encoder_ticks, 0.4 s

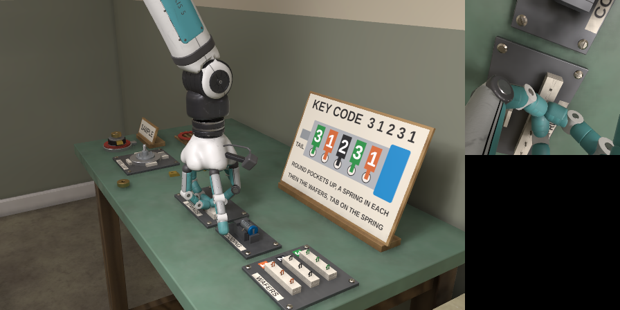R joints 0 61 91 0 28 -139, 615 -2 19, 0 0 -100, -75 66 0, 0, tips 0 -6 133, 113 -37 129, 6 6 135, -6 5 135, -113 -37 129. Torso joints 807. Base. Camera 173 -657 426, 57 74 -36, 80 -61 0
2052,2744,3078,2051,2369,462,0,0,-6,133,113,-37,129,6,6,135,-6,5,135,-113,-37,129,807,0,0,2048

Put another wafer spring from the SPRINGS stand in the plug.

2052,2744,3079,2051,2368,462,6,0,10,117,105,-34,136,-6,-9,119,6,-8,118,-105,-34,136,807,0,0,2048
